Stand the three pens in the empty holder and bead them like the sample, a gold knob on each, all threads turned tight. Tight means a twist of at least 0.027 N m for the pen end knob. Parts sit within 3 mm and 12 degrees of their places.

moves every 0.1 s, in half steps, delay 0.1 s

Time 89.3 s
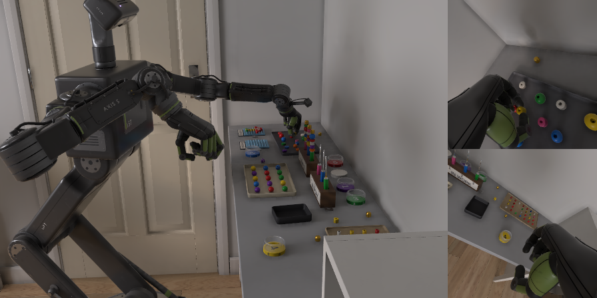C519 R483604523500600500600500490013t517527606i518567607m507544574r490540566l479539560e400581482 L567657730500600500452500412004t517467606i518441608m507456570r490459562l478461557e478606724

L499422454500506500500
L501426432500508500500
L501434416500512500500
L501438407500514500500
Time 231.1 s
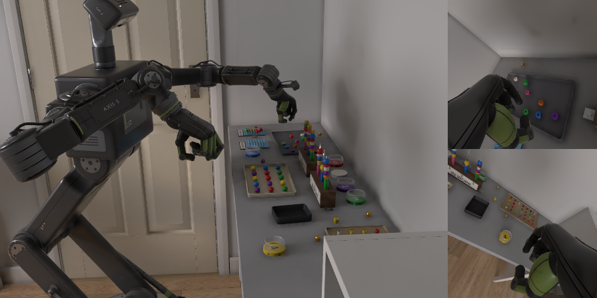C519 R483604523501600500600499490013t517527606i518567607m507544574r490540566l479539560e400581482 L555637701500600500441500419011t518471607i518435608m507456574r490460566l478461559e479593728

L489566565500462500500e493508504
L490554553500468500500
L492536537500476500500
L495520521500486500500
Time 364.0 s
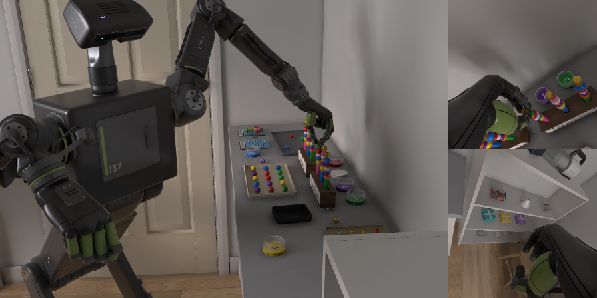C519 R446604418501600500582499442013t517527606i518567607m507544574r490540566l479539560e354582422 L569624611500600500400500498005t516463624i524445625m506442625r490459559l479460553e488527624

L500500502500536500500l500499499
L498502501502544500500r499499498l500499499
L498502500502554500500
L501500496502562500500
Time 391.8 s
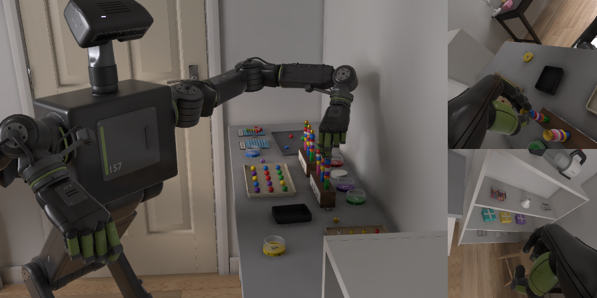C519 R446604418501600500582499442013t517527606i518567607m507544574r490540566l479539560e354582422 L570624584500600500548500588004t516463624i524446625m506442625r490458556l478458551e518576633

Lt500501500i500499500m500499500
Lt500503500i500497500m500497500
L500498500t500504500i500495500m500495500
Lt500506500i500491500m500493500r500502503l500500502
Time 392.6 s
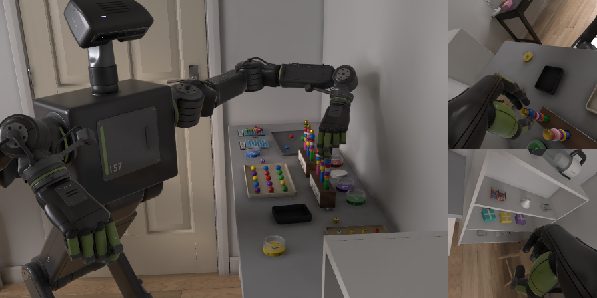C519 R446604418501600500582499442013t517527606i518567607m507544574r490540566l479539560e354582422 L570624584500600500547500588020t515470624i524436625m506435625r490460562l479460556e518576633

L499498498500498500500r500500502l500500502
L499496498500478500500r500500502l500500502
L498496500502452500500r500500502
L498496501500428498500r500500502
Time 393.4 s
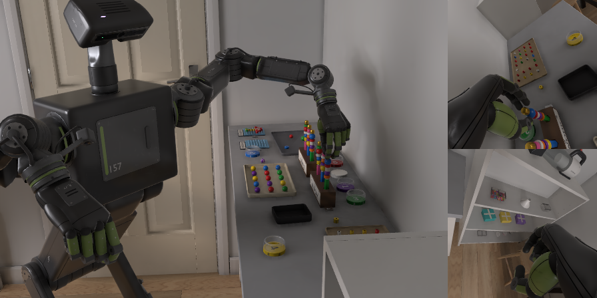C519 R446604418501600500582499442013t517527606i518567607m507544574r490540566l479539560e354582422 L570624584499600501471498596020t516470624i524436625m506436625r490460566l479461560e503569641

L500496498499418498500
L500496498500426498500e473428485
L499496496498436500500
L499496496498442500500
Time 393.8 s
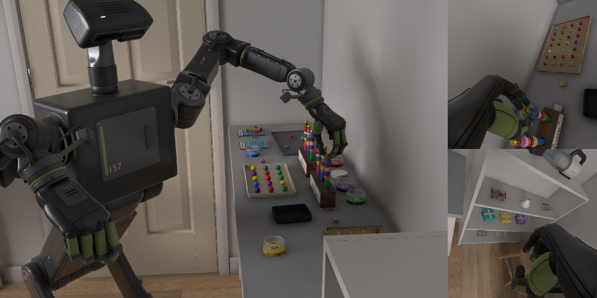C519 R446604418501600500582499442013t517527606i518567607m507544574r490540566l479539560e354582422 L570624584500600502422499562020t516470624i524436625m506436625r490460566l479461560e493554641

L499498496500444500500e507438467
L499500496500442502500e511486490
L500500498498438501500e513534514
L504498499499434498500e523542514
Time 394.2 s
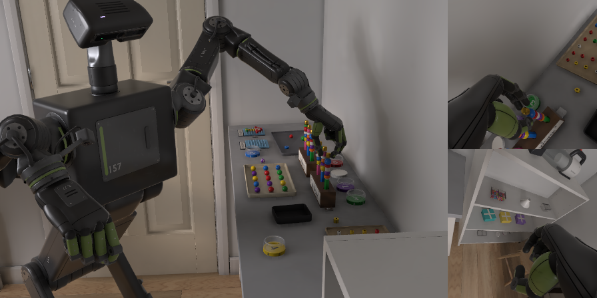C519 R446604417501600500582499442013t517527606i518567607m507544574r490540566l479539560e354582422 L570624583499600501403499523020t516470624i524436625m506436625r490460566l479461560e494544635

L504498501500422498500
L502498499500410500500
L501500496500404500500e581532473
L501500496502404500500t499496500i500505500m501504500
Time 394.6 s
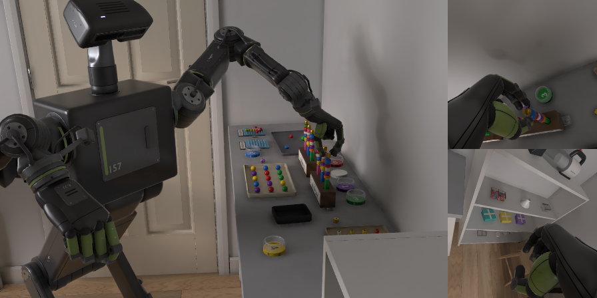C519 R446604418501600500582499442013t517527606i518567607m507544574r490540566l479539560e354582422 L570623583500600500407500462020t516470624i524436625m506436625r490460566l479461560e503551636

L500500498502416500500t499495500m501505500
L500500500500430500500i500506500m500505500
L498502500500460502500t500496500i500506500m500505500
L498502500500490502500t500496500i500506500m500505500
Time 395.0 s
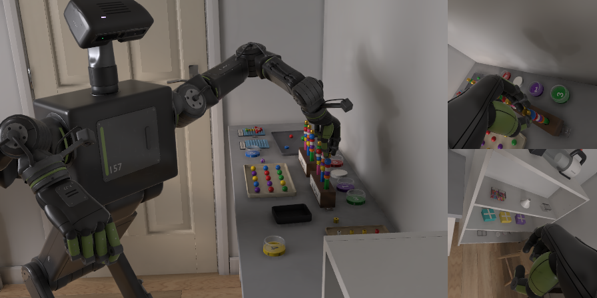C519 R446604418501600500582499442013t517527606i518567607m507544574r490540566l479539560e354582422 L571623583501600500443501418010t515466624i524442626m506441625r490460566l479461560e520563629

L498500501500522500500t501500500i500506500m500501500
L498498501502550500500t501494498i499503499m500502499
L496498499500574502500t501487495i498505497m499504497r500500497l500500498
L498498500500588502500t501483494i498505497m499506497l501500497
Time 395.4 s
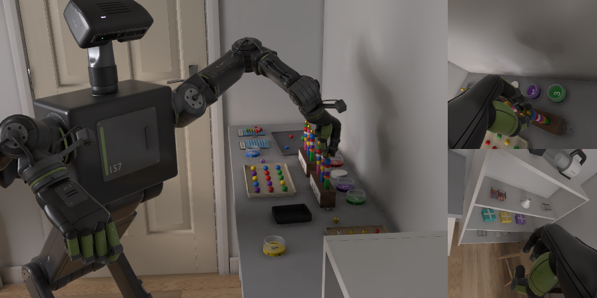C519 R446604418501600500582499442013t517527606i518567607m507544574r490540566l479539560e354582422 L571623583500600501425501434007t515465625i524445626m506443625r490460566l479461559e517559631

L498498501500596500500i498507497m500507497r500500497
L498496501498596500500t501485495i498508497m500507497r500500497l501499498
L498496501498584500500r500500497l500500498
L500496500498570500500r500500497l500500498e461470500
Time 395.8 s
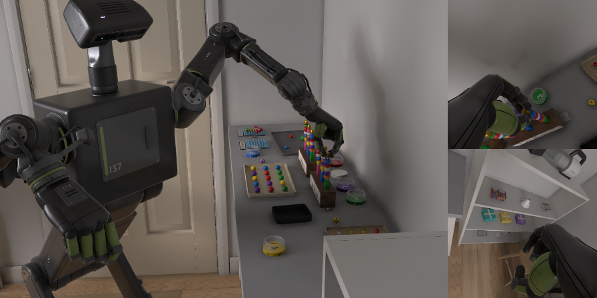C519 R446604418501600500582499442013t517527606i518567607m507544574r490540566l479539560e354582422 L570623583499600501400499498005t515463624i524444626m506443625r490460562l479460556e499548636

L502498500500562500500
L504498501500558498500r500499497l500499498
L503498503500558498500e487542526
L501498502500558500500e492574537
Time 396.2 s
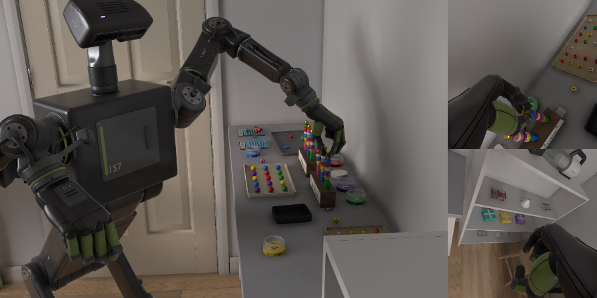C519 R446604418501600500582499442013t517527606i518567607m507544574r490540566l479539560e354582422 L570623584500600501410499544005t515463624i524444626m506443625r490460558l479460554e493544636

L500498500500562502500r499499498l500499498
L498500500500568500500
L499500498500576500500
L499500498502586500500r500498499
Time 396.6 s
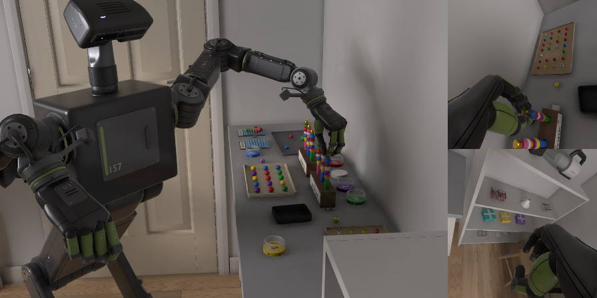C519 R446604418501600500582499442013t517527606i518567607m507544574r490540566l479539560e354582422 L570623584500600500442500581005t515463624i524444626m506443625r490459556l478458552e494561643

L500500498502594500500
L500500498502596500500
L499500498502596500500
L499500498500584500500
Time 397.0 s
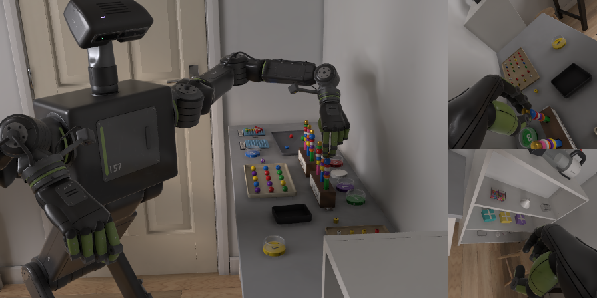C519 R446604418501600500582499442013t517527606i518567607m507544574r490540566l479539560e354582422 L570623584500600500509500600005t515463624i524444626m506443625r490457556l478458551e506572640

L498500500502568500500
L498500500502540500500
L498498500502514500500
hold
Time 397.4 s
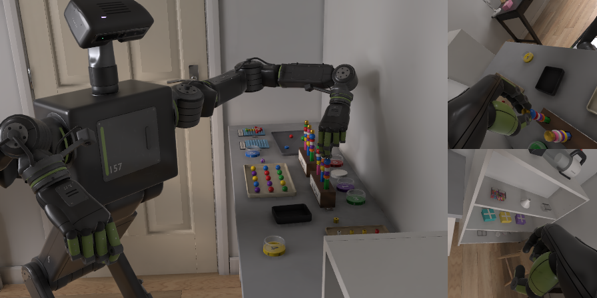C519 R446604418501600500582499442013t517527606i518567607m507544574r490540566l479539560e354582422 L570623584500600500548500588005t515463624i524444626m506443625r490457556l478458551e518576634

hold
L498498500500500500500t500486495
Lt500489496i499507497m500506497
Lt500496499i500502499m500502499
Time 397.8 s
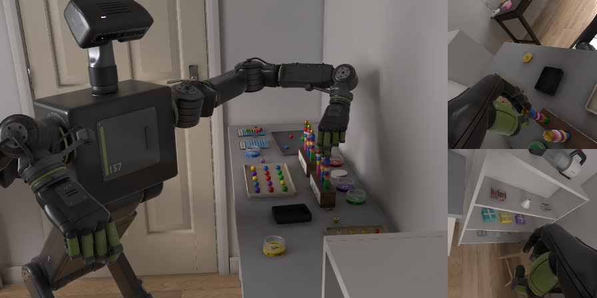C519 R446604418501600500582499442013t517527606i518567607m507544574r490540566l479539560e354582422 L570623584500600500549500587005t515463624i524444626m506443625r490457556l478458551e518576633

Lt500501500i500499500m500499500
Lt500503500i500496500m500497500
Lt500505500i500495500m500495500
Lt500506500i500492500m500494500r500502504l500501501
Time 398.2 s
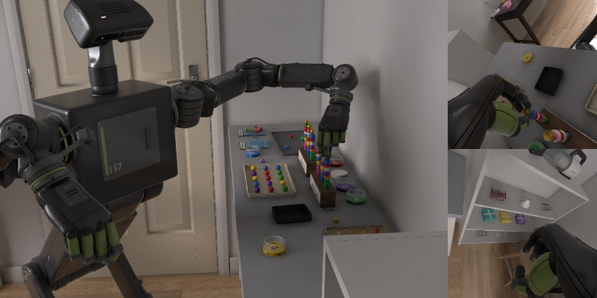C519 R446604418501600500582499442013t517527606i518567607m507544574r490540566l479539560e354582422 L570623584500600500548500588010t515466624i524442625m506440625r490457556l478458551e518576633

L500498498t500504500i499494500m500496500r500501504l501502505
Lt500501500i499497500m500499500r500502507l500501504
Ll500501503
Lr500500503l500500502
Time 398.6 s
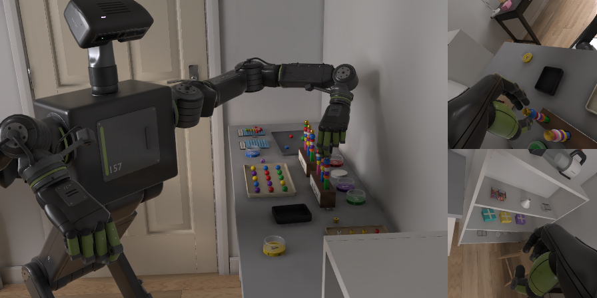C519 R446604418501600500582499442013t517527606i518567607m507544574r490540566l479539560e354582422 L570623584500600501548500588020t515470624i524436625m506436625r490459562l478460555e518576633

L498498500500496500500r500500502
L498498500500474500500r500500502l501500502
L498498500500446500500
L498498500500424498500r500500502l500500502
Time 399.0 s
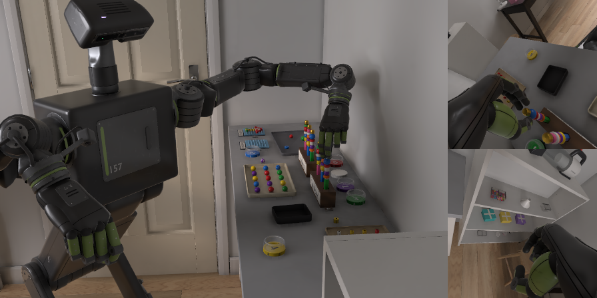C519 R446604418501600500582499442013t517527606i518567607m507544574r490540566l479539560e354582422 L570623584500600501535499594019t515470624i523436625m506436625r490459565l479460558e516576635

L498496500500412498500
L498496501500406500500
L498496500499404498500l501501501
L499496498499412498500
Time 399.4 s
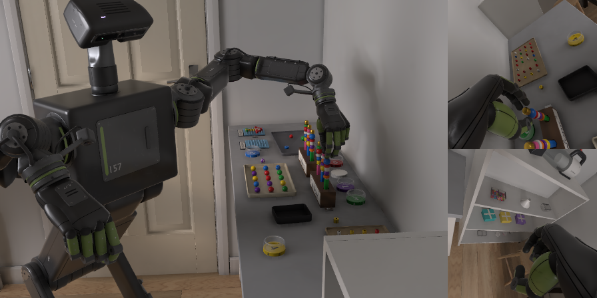C519 R446604418501600500582499442013t517527606i518567607m507544574r490540566l479539560e354582422 L570624584499600501468498595019t515470624i523436625m506436625r490459566l478460559e502569642

L499496498499424498500e461444498
L500498498500430500500
L501498496500436500500
L499498496498440500500
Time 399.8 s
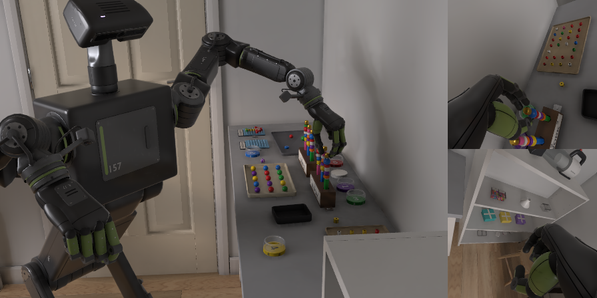C519 R446604418501600500582499442013t517527606i518567607m507544574r490540566l479539560e354582422 L570623584500600502422499562019t515470624i523436625m506436625r490459566l479461560e493555642

L499498496498442500500e504458478
L499500496500440500500
L500500498500436500500e520502495
L502500499500430500500
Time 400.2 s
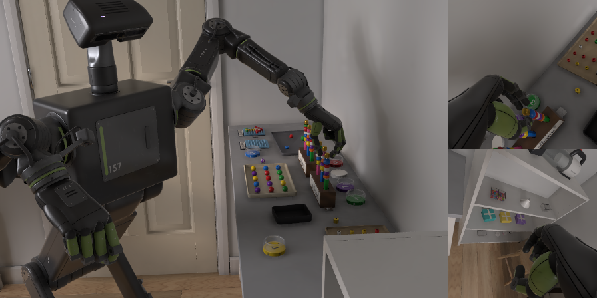C519 R446604418501600500582499442013t517527606i518567607m507544574r490540566l479539560e354582422 L569623583499600501402499521019t515470624i523436625m506436625r490459566l479461560e494545636

L502500499500420500500
L502500499500408498500
L502498499500404498500
L501500496500406500500t500496500i500505500m500504500
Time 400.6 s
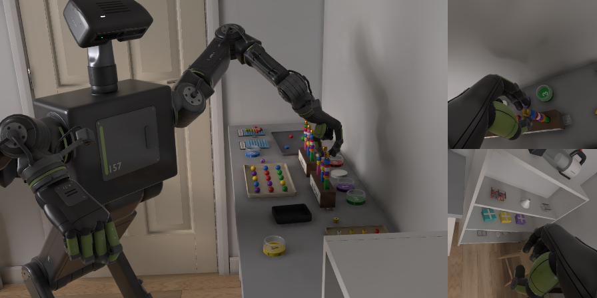C519 R446604418501600500582499442013t517527606i518567607m507544574r490540566l479539560e354582422 L570623583500600501409501459019t515470624i523436625m506436625r490459566l479461560e504549634

L500502498500418500500
L500502500500436500500t500496500i500505500m500504500
L498500500500464502500t500496500i500505500m500505500
L498500500500494502500i500505500
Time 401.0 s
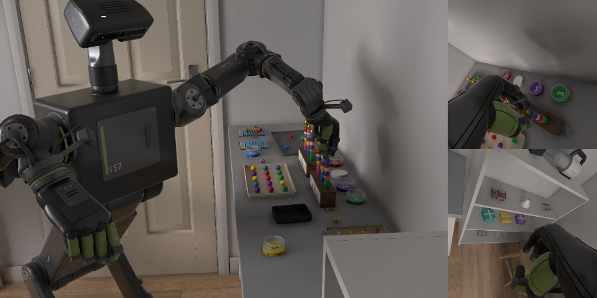C519 R446604418501600500582499442013t517527606i518567607m507544574r490540566l479539560e354582422 L570623583501600500443501418011t515466624i523441626m506440625r490459566l479461560e520562629

L498498501500528500500t500501500i500506500m501500500
L498498501500556500500t500499500i500502500m500501500
L498498501500578502500t501492497i499503498m500504498r500500499l500500499
L498498500500590500500t501484495i499505497m499507497r500500497l500500497
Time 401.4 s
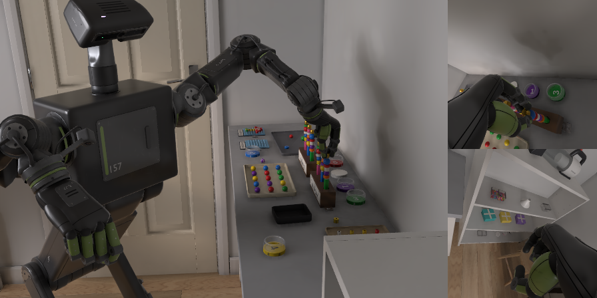C519 R446604418501600500582499442013t517527606i518567607m507544574r490540566l479539560e354582422 L570623583500600501423500436008t515466625i524445626m506442626r490459566l479461560e515557631

L498498501500596500500t502481494i498507497m499508496l501500497
L498498501500594500500t501484494r500500497
L500496500498582500500m500509496r500500497l501499497
L500496500498568500500i499508497r500500497e466474497
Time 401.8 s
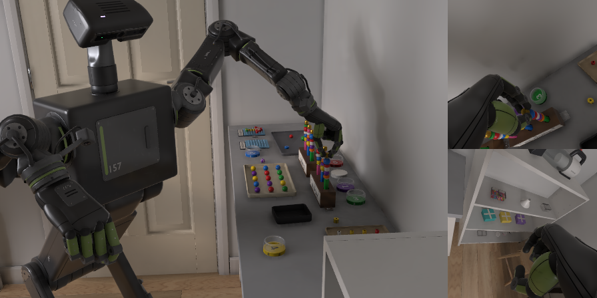C519 R446604418501600500582499442013t517527606i518567607m507544574r490540566l479539560e354582422 L570624583500600501400500501005t516463624i523444625m505442625r490460563l479461557e499547635

L502496500500562500500r500500497l500500498
L501496502500558500500t500485495r500500497l500500498
L503498503500556498500e488550530
L501498502500556498500r500499497l500499498
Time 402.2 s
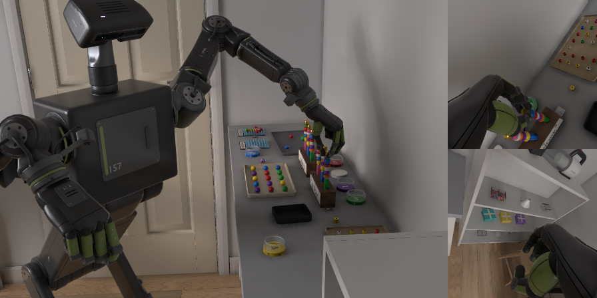C519 R446604418501600500582499442013t517527606i518567607m507544574r490540566l479539560e354582422 L570624584500600501411499546005t516463624i524445625m506443625r490460559l479460553e493543636

L500500500500560502500
L500500500500568502500
L501500496500578500500r499499499l500499499
L501500496502588500500
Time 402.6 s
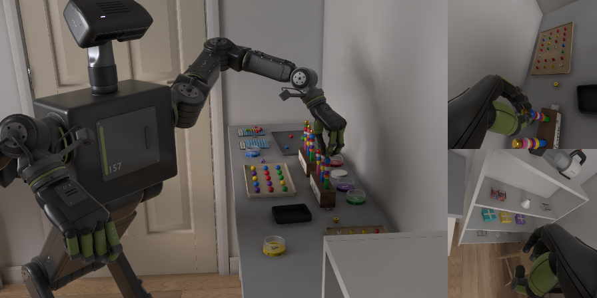C519 R446604418501600500582499442013t517527606i518567607m507544574r490540566l479539560e354582422 L570624584500600500443500582005t516463624i524446625m506443625r490459557l479460552e494560642

L500500498502594500500
L500500498500598500500r500499499
L500500498500594500500
L499500498502584500500
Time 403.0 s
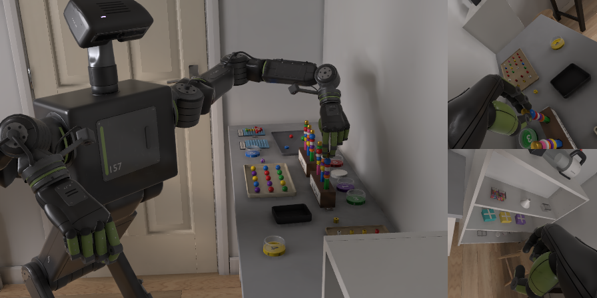C519 R446604418501600500582499442013t517527606i518567607m507544574r490540566l479539560e354582422 L570623584500600500511500599005t516463624i524446625m506443625r490458556l478459551e507572640

L499500498502566500500
L498500500502536500500
L498500500502512500500
L498498501
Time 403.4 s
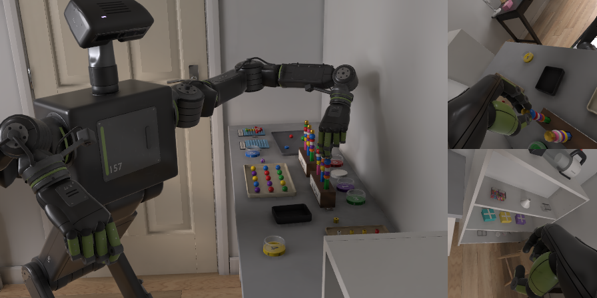C519 R446604418501600500582499442013t517527606i518567607m507544574r490540566l479539560e354582422 L570624583500600500548500588005t516463624i524446625m506443625r490458556l478459551e518576633

hold
hold
Lt499489496i498504498m500506497
Lt500497499i500501499m500502499
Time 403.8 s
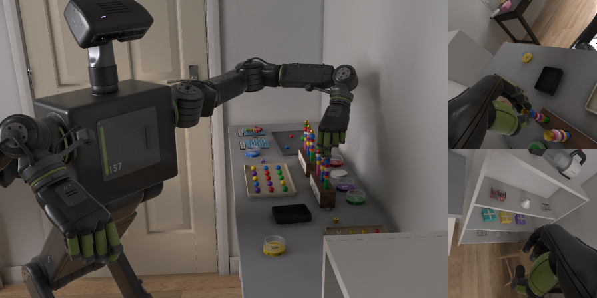C519 R446604418501600500582499442013t517527606i518567607m507544574r490540566l479539560e354582422 L570624584500600501549500587005t516463624i524446625m506442625r490458556l478459551e518576633

Lt500501500i500499500m500499500
Lt500503500i500497500m500497500
Lt500505500i500494500m500495500r500500501
Lt500506500i500492500m500494500r500502503l501502502
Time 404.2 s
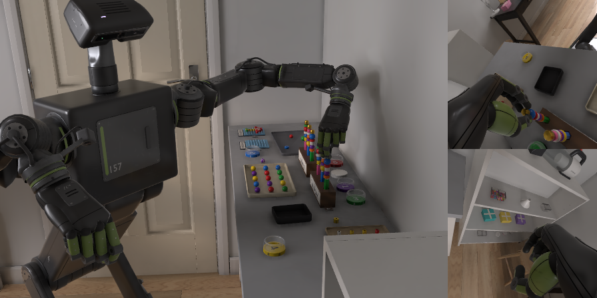C519 R446604418501600500582499442013t517527606i518567607m507544574r490540566l479539560e354582422 L570624584500600501549500587010t515466624i524443625m506440625r490458556l478459551e518576633

Lt500504500m500497500r500502506l500502505
Lt500501500r500501504
Li499500500r500500503
Lr500500502l501500502
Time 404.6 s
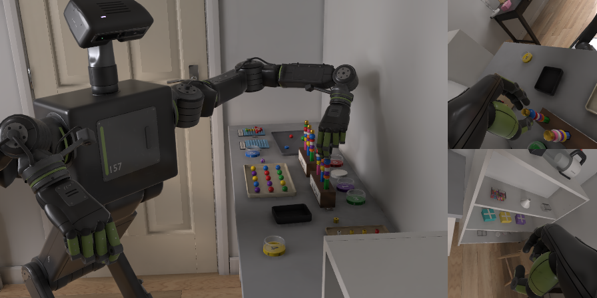C519 R446604418501600500582499442013t517527606i518567607m507544574r490540566l479539560e354582422 L570624584500600501549500587020t515470624i524436625m506436625r490459561l478461556e518576633

L498498500500494500500r500500502
L498498500500470500500r500500502l500500502
L500498500500444498500r500500502l500500502
L500496500500422498500r500500502
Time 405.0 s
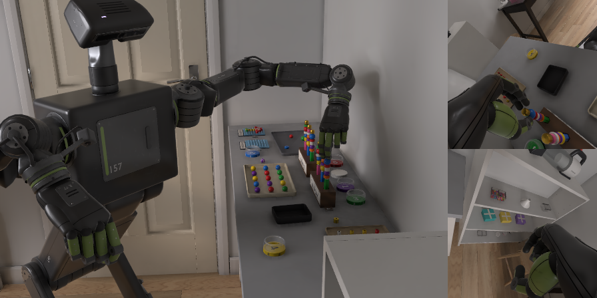C519 R446604418501600500582499442013t517527606i518567607m507544574r490540566l479539560e354582422 L570624584500600501534499594019t515470624i523437625m506436625r490459564l478461558e516575635

L498496501500410500500r500500502l501500502
L498498501498404500500
L498498500499404498500
L499496498500412498500e444448508
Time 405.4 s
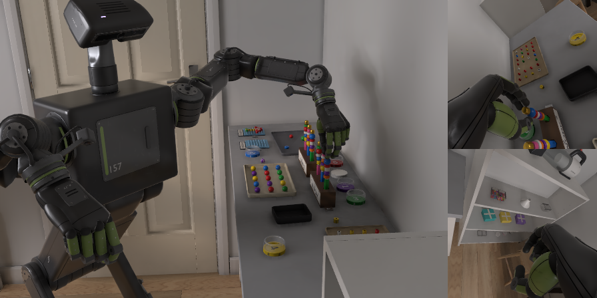C519 R446604418501600500582499442013t517527606i518567607m507544574r490540566l479539560e354582422 L570624584499600501467499594019t515470624i523437625m506436625r490459566l479461560e502568642

L499496498500420498500
L501496496499428498500
L501496496498436500500
L499498496498444500500e502434469
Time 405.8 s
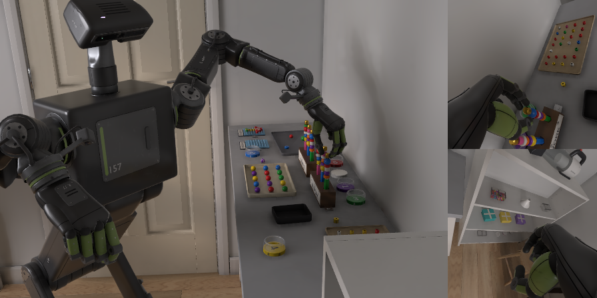C519 R446604418501600500582499442013t517527606i518567607m507544574r490540566l479539560e354582422 L570624584500600501420499560019t515470624i523437625m506436625r490459566l479461560e493554641

L497500495500444500500e506470485
L499500496500438502500e512512503
L502500499498434500500
L502498500499428498500
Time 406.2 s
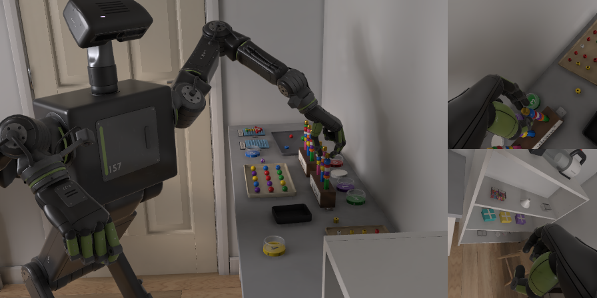C519 R446604418501600500582499442013t517527606i518567607m507544574r490540566l479539560e354582422 L569624583499600501402499519019t515470624i523437625m506436625r490459566l479461560e494547637

L502498499500416500500
L503500497500406500500e576540485
L503500497500402500500
L502500499502408500500t500496500i500504500m500505500
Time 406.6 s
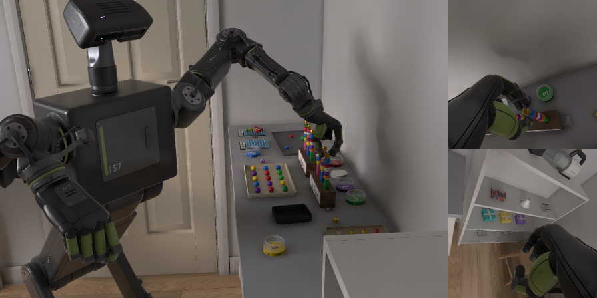C519 R446604418501600500582499442013t517527606i518567607m507544574r490540566l479539560e354582422 L570623583500600500411500455019t515470624i523437625m506436625r490459566l479461560e505553635

L500502498502422500500
L498502500500442500500i500504500m500505500
L498502500500470502500t500497500i500504500m500505500
L498500500501502502500t499497500i500504500m500505500
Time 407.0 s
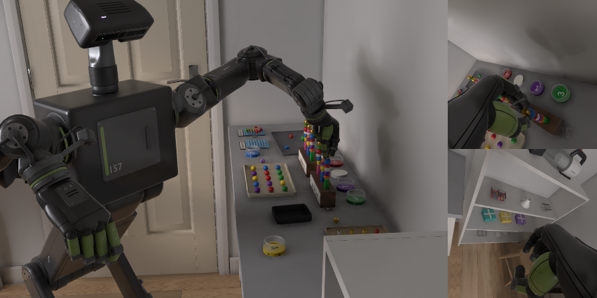C519 R446604418501600500582499442013t517527606i518567607m507544574r490540566l479539560e354582422 L570624583501600500444501417011t516466624i523441625m506441626r490459566l479461560e520566630

L498498500500534502500t499501500i500504500m500501499
L498498501500562500500t499500500i500501500m500501499
L498498501500582500500t500493498i500501499m500504498r500500499l500500499
L496498501500592502500t501486496i499504498m500506498r500500497l500500497
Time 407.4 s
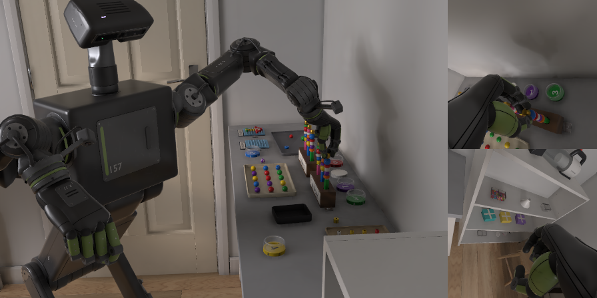C519 R446604418501600500582499442013t517527606i518567607m507544574r490540566l479539560e354582422 L570624583500600501421501439009t515467625i524443625m506443625r490459566l479461560e515559632

L498498501498596501500t502482494i499507498m499508497
L500496500498592500500i498507497r500500497l501500497
L500496500498580500500i498508497m499509496r500500497l501499497
L500496500498568500500r500500497e468474498
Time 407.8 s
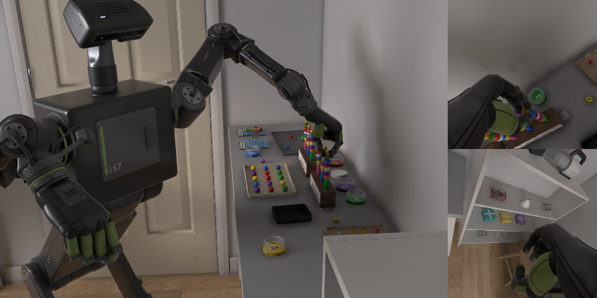C519 R446604418501600500582499442013t517527606i518567607m507544574r490540566l479539560e354582422 L570624583499600501400499504005t516464624i523443625m505444625r490459563l479461556e498549637

L502496500498562500500r500500497l500500498
L502496500500560498500t500484494m500507497r500500497l500500498e486516513
L501498502500558498500e490558530
L501500502500560500500t500486495r500499498l500499498
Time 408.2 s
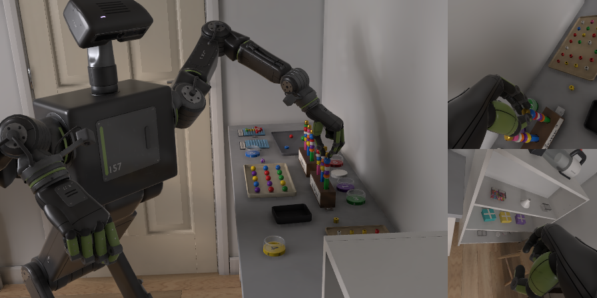C519 R446604418501600500582499442013t517527606i518567607m507544574r490540566l479539560e354582422 L570624584500600501413499549005t516464624i523443625m505445625r490460559l479460553e493547638

L502500500500568500500t499490497i499506498m501505498
L500500498502574500500r499499498
L500500498502582500500t499488496i499507498m500506497l500499499
L500502498502590500500t499489496i499505498m500505497r499499499
